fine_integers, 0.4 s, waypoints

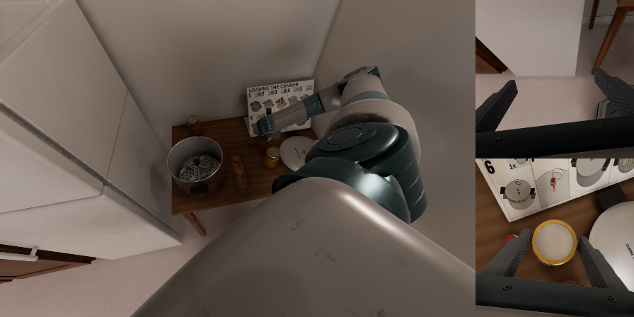R 462 -640 879, 24 -50 -83, -89 -45 1, 79. L 315 373 921, 61 -27 -75, -40 -92 0, 128. Base. Head -44 56. Camera 103 -52 1635, 40 -39 -83, -70 -71 0
46218,-64036,87947,23317,-14385,7058,7883,31469,37343,92069,27476,-5789,10510,12800,0,0,0,-7746,9739

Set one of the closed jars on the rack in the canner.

46245,-64009,90023,23443,-14247,7064,6204,31469,37346,92065,27470,-5786,10518,12800,1,-1,-4,-7739,9737
